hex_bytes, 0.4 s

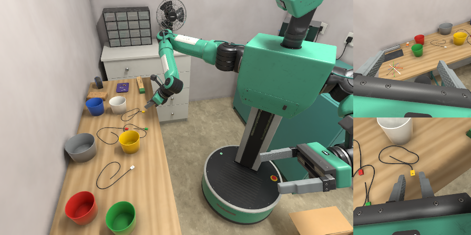R -154 631 853, -68 71 19, 26 -1 96, 28. L 219 370 253, -96 27 0, 11 38 92, 110. Camera 693, 0 65 76, 100 0 0

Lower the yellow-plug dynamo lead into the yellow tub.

79F7F87FA7E481880BBE07FF7FF7FE801800800000
